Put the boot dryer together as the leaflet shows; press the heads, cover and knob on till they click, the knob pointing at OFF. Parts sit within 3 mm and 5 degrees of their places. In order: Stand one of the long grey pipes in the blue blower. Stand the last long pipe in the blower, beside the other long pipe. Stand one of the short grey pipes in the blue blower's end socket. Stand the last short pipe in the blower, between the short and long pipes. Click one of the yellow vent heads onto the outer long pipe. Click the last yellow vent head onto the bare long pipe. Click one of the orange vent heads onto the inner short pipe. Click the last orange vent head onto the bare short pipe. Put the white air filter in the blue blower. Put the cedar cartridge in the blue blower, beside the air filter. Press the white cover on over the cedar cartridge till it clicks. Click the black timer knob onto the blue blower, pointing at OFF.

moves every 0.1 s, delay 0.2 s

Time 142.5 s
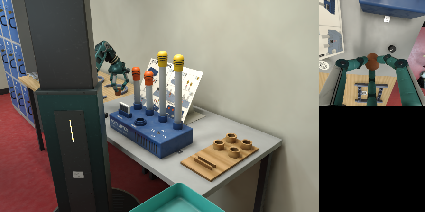C523 R441632621496600495403495475028t500480651i519511651m478512652e410595557

R501485437491519506500
R505487437491523505500
R509489438491526504500
R515492441492528502500
R520495444492529499500
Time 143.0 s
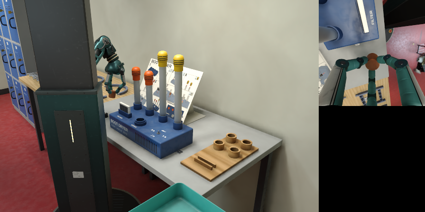C523 R440624590485598487401485506028t500480651i519511651m478512652e402593547

R529498447494529495500
R537500450496526491500
R545505455499521489500
R549510461501515488500
R548514469502509488500
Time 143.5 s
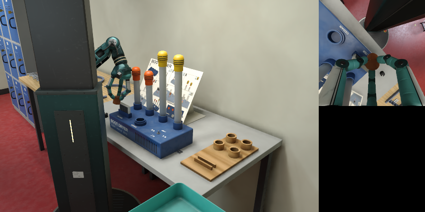C523 R452622562481597487417491555028t500480651i519511651m478512652e393593558

R543516478504504489500
R532517487506501492500i459478467m543475463
R520516493506499494500i459478467
R509511497503499496500i459478467
Ri459478467
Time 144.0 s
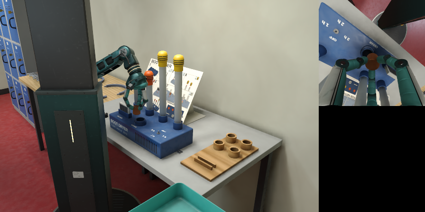C523 R476630547498600498426500567028t500480651i519511651m478512652e402595565

Rt500532480i461479470m541476466
Rt500527485i467483477m536479474
R501500500t500524486i469484480m533480477
Ri469484480
Ri469484480m533480477
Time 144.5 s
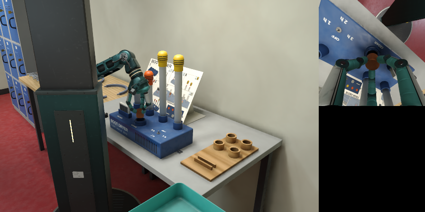C523 R477632547500600499425501567029t500480651i520511651m478513652e402595566

R499503499i469484480
R499506498i469484480m533480477
R499507498501500500500i469484480m533480477
R500506499i469485481m533480477
R500506500i469485481m533480477
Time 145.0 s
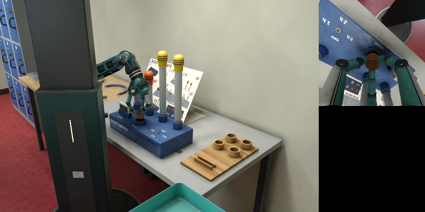C523 R477633547500600499425501567029t500479651i520511651m478512652e401595566

R500506500i469485481m533480477
R500507500i469485480
R500507500i469485480
R501507500i469485480
R501507500i469485480
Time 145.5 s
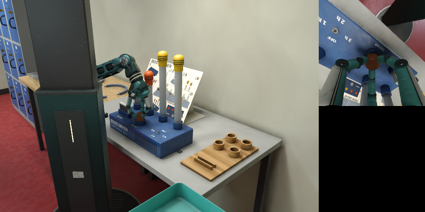C523 R477637546500600500425500567029t500479651i520511651m478512652e400595566

R500507500i469485480
R500507500i469485480
Ri469485480m533480476
Ri469485480m533480476
Rt499528484i465483476m536478472
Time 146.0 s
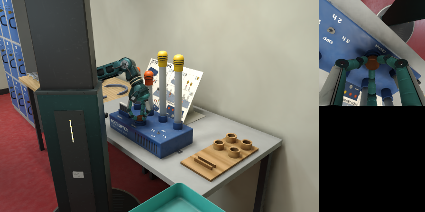C523 R478640546500600500425500566029t500479651i520511651m478512652e400595566

Rt499525487i469485481m533480477
Rt500520490i474487485m527483483
Rt500507497i490495496m510494496
R500499500t500499500i500500501m500500501
Rt500499500i501500500m499500500
Rt500499499i501501499m499501499
Rt500499499i501501499m499501499
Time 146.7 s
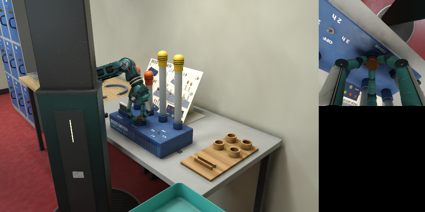C523 R477640546500600500425500567032t500477652i521512652m477513653e400595566

Rt500494500i505503500m496502500
Rt500487500i511506500m490506500
Rt500483501i514508501m487508501
R498492500500501499500t500482501i516509501m485509501
R496482500499501498500t500487500m490506500
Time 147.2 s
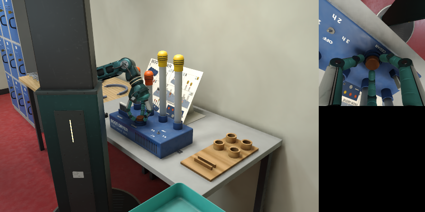C523 R477640546500600500425500566051t500467652i529517652m470517652e400595566

R489476505499501499500t500493500
R481476512
R472477522499498503500
R465480531498493507500
R463484536497486509500
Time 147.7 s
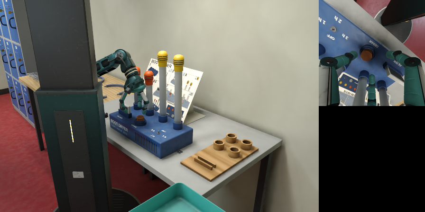C523 R470629551501600499425502567081t500452652i542524653m458524652e394594565

R463489537495480511500
R466493534494476511500
R470496531494474510500
R474498529493473509500
R477498528493473507500
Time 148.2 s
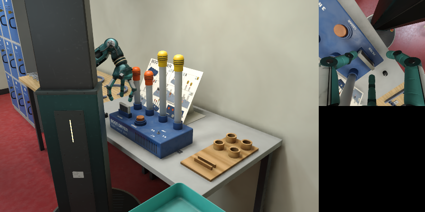C523 R451623569487598486407493536081t500451652i542524653m458525652e391592551

R480497529495473505500
R482496529496473504500
R486495530498474502500
R491493532500478500500
R500489536504484498500
